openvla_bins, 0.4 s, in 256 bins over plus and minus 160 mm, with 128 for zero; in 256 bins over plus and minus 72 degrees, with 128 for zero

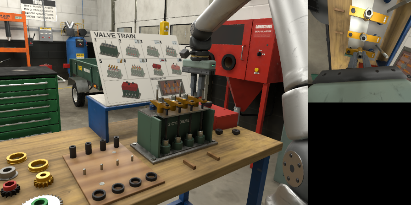R 156 -36 844, -3 96 26, -76 -19 62, 16. Base. Camera 366, 4 -97 -26

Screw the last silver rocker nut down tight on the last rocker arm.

128 128 128 126 206 150 0 128 128 128
